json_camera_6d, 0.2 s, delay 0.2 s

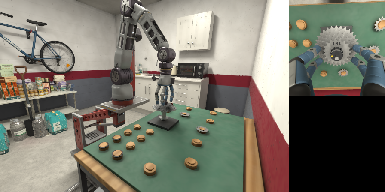R 116 26 747, -1 97 24, 61 -18 77, 78, tips 19 -47 147, 18 47 147, -18 47 147, -18 -47 147. Camera 359, 1 -97 -24
{"arm": {"position": [0.116, 0.026, 0.747], "rotation": [-0.792, -0.150, 0.592, 0.610, -0.184, 0.770], "gripper": 0.078, "thumb": [0.019, -0.047, 0.147], "index": [0.018, 0.047, 0.147], "middle": [-0.018, 0.047, 0.147], "ring": [-0.018, -0.047, 0.147]}}

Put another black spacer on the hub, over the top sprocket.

{"arm": {"position": [0.084, 0.000, 0.714], "rotation": [-0.792, -0.150, 0.592, 0.611, -0.184, 0.770], "gripper": 0.061, "thumb": [0.019, -0.037, 0.147], "index": [0.018, 0.037, 0.147], "middle": [-0.018, 0.037, 0.147], "ring": [-0.018, -0.037, 0.147]}}
